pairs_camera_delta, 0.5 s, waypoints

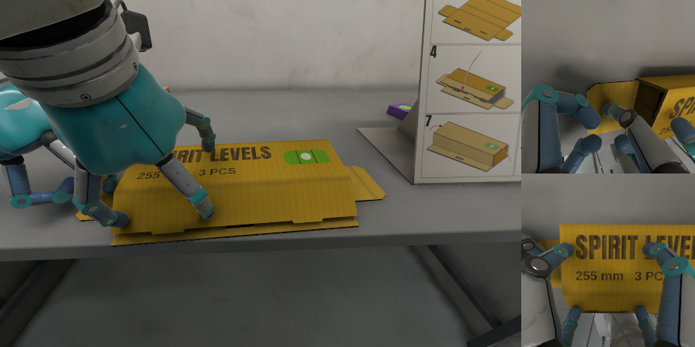R -104 4 227, -4 49 87, 77 57 -29, 105, tips 0 -59 123, 59 0 123, 0 60 123, -60 0 123. L -201 17 263, 35 73 59, 54 -67 51, 6, tips 0 0 123, 19 0 91, 0 -20 91, -19 0 91. Base. Head -21 36. Camera 185, 0 -81 -59

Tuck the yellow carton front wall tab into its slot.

R: position x=+0 y=-4 z=+10 rotation rx=+0.5 ry=+0.3 rz=+0.1 grip=-16 thumb thumb_x=+0 thumb_y=-1 thumb_z=+0 index index_x=+0 index_y=+0 index_z=+0 middle middle_x=+0 middle_y=-7 middle_z=+1 ring ring_x=+9 ring_y=+0 ring_z=+1 | L: position x=-1 y=+8 z=+5 rotation rx=-0.6 ry=-0.2 rz=+0.2 grip=+7 thumb thumb_x=+0 thumb_y=+7 thumb_z=+3 index index_x=+0 index_y=+0 index_z=+0 middle middle_x=+0 middle_y=+0 middle_z=+0 ring ring_x=+0 ring_y=+0 ring_z=+0 | base forward=+0 left=+0 turn_left=+0.0
